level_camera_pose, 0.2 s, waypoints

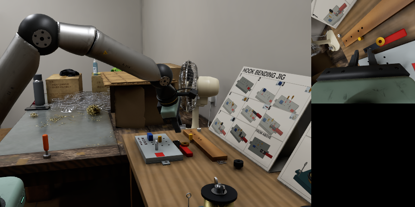R 77 300 988, 28 86 43, -18 49 -86, 27. Base. Camera 374, 0 21 98, 100 1 0
R519575497528586543482549414027 B500500500

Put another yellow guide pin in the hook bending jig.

R527574501542587524538507408026
